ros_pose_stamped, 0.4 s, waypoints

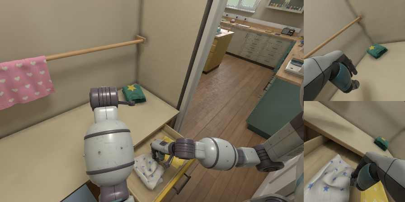R 448 -16 759, 3 0 -100, 98 -17 3, 0, tips 22 44 154, 25 63 155, 9 56 78. L 717 94 1022, 25 -9 -96, -81 52 -26, 20, tips 21 -38 153, 30 -78 154, 5 -79 154. Base. Camera 226 414 1526, 46 -64 -61, -75 -65 12
right_pose: {position: {x: 0.4482, y: -0.0164, z: 0.7586}, orientation: {x: 0.765, y: 0.643, z: 0.011, w: 0.010}}
right_gripper: {position: 0.0000}
right_thumb: {thumb_x: 0.0215, thumb_y: 0.0443, thumb_z: 0.1540}
right_index: {index_x: 0.0252, index_y: 0.0632, index_z: 0.1547}
right_middle: {middle_x: 0.0086, middle_y: 0.0560, middle_z: 0.0783}
left_pose: {position: {x: 0.7169, y: 0.0942, z: 1.0215}, orientation: {x: -0.479, y: 0.868, z: -0.100, w: 0.086}}
left_gripper: {position: 0.0204}
left_thumb: {thumb_x: 0.0214, thumb_y: -0.0375, thumb_z: 0.1534}
left_index: {index_x: 0.0298, index_y: -0.0779, index_z: 0.1542}
left_middle: {middle_x: 0.0054, middle_y: -0.0789, middle_z: 0.1544}
base: {forward: 0.0000, left: 0.0000, turn_left: 0.000}

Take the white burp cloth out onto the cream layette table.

right_pose: {position: {x: 0.4682, y: -0.0004, z: 0.9040}, orientation: {x: 0.744, y: 0.663, z: 0.059, w: 0.062}}
right_thumb: {thumb_x: 0.0265, thumb_y: 0.0861, thumb_z: 0.1350}
right_index: {index_x: 0.0326, index_y: 0.0268, index_z: 0.1349}
right_middle: {middle_x: 0.0086, middle_y: 0.0561, middle_z: 0.0782}
left_pose: {position: {x: 0.7449, y: 0.1391, z: 1.0354}, orientation: {x: -0.508, y: 0.849, z: -0.120, w: 0.086}}
left_gripper: {position: 0.0203}
left_thumb: {thumb_x: 0.0216, thumb_y: -0.0377, thumb_z: 0.1535}
left_index: {index_x: 0.0298, index_y: -0.0778, index_z: 0.1543}
left_middle: {middle_x: 0.0054, middle_y: -0.0791, middle_z: 0.1545}
base: {forward: 0.0000, left: 0.0001, turn_left: 0.000}
